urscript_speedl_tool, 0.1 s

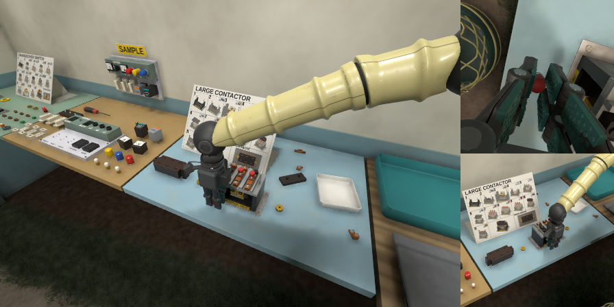R -47 509 430, 1 100 0, 42 -1 91, 13. Base. Camera 579, 0 60 80, 100 0 0

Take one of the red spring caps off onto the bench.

speedl(in_tool([-0.003, -0.010, 0.106, 0.00, 0.00, 0.00]), a=5)
rq_move(236)
set_base([0.000, 0.000, 0.00])
